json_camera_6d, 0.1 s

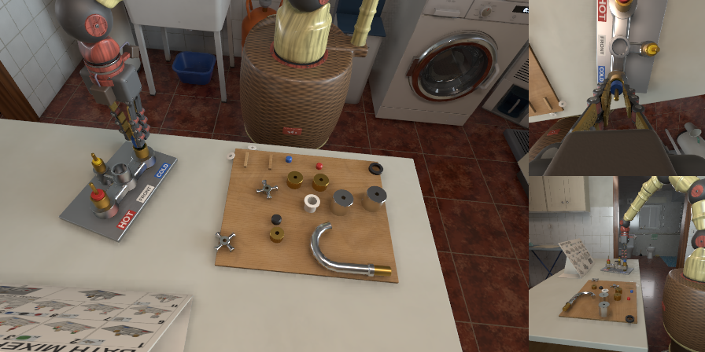R -301 -98 748, -4 58 81, -97 -21 11, 23. Camera 686, 5 -60 -80
{"arm": {"position": [-0.301, -0.098, 0.748], "rotation": [-0.239, 0.782, -0.575, -0.970, -0.215, 0.111], "gripper": 0.023}}

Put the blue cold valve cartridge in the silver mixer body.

{"arm": {"position": [-0.301, -0.095, 0.753], "rotation": [-0.239, 0.781, -0.577, -0.970, -0.215, 0.110], "gripper": 0.012}}
